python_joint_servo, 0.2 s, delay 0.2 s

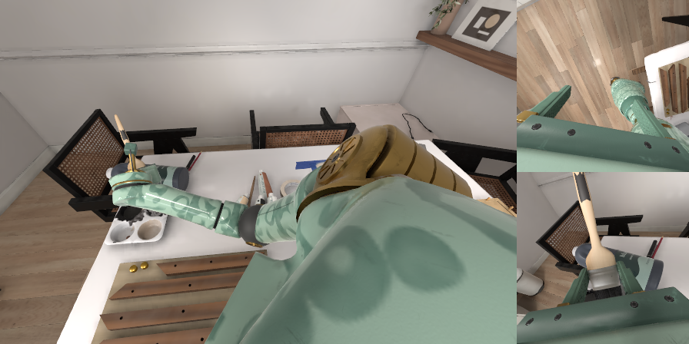R joints 33 11 -20 88 -3 -82 77, 648 -295 902, 74 -44 -50, -53 -85 -3, 50. L joints 7 135 0 104 163 -94 38, 386 432 1182, 0 0 -100, 0 -100 0, 110. Torso joints 325. Base. Head -62 45. Camera 109 -72 1363, 33 -62 -71, -88 -47 0
right.servo_j([0.581, 0.189, -0.343, 1.542, -0.057, -1.435, 1.349])
right.gripper.move(0.050)
left.servo_j([0.116, 2.364, -0.007, 1.818, 2.840, -1.646, 0.665])
left.gripper.move(0.110)
torso.move(0.325)
base.move(0.000, 0.000, 0.000)
head.move(-1.077, 0.791)

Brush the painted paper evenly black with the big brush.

right.servo_j([0.363, 0.319, -0.156, 1.898, 0.162, -1.562, 1.261])
right.gripper.move(0.040)
left.servo_j([0.117, 2.365, -0.007, 1.818, 2.840, -1.646, 0.665])
head.move(-1.076, 0.792)
